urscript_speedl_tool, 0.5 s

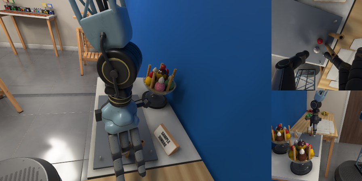R -14 390 243, 1 100 -1, 40 -1 -92, 49, tips 0 -37 176, 30 125 157, 0 35 178, -30 124 157. Camera 462, 7 59 81, 99 -12 0

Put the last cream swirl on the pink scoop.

speedl(in_tool([-0.001, 0.001, 0.069, 0.00, 0.00, 0.00]), a=5)
rq_move(203)
set_thumb([0.000, 0.011, 0.000])
set_index([0.000, 0.000, 0.000])
set_middle([0.000, -0.012, 0.000])
set_ring([0.000, 0.000, 0.000])
